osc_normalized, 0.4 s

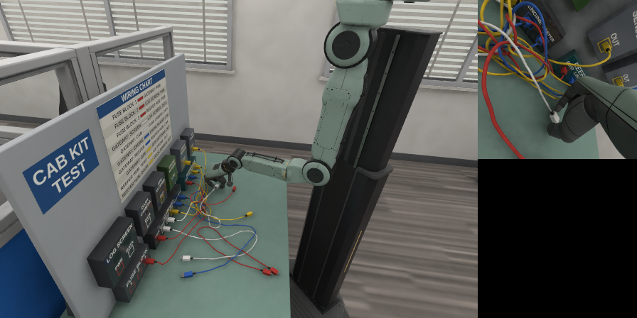R 259 -435 21, -27 -23 -94, 65 -76 0, 15, tips 20 32 149, 20 81 150, 8 52 89, -13 48 79. Base. Camera 738 468 816, -47 -70 -53, -84 54 4

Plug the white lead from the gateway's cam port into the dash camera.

[0.000, 0.000, 0.000, 0.000, 0.000, 0.000, 0.88, -0.002, 0.035, 0.001, 0.007, -0.040, 0.001, 0.000, 0.000, 0.000, 0.000, 0.000, 0.000, 0.000, 0.000, 0.000]
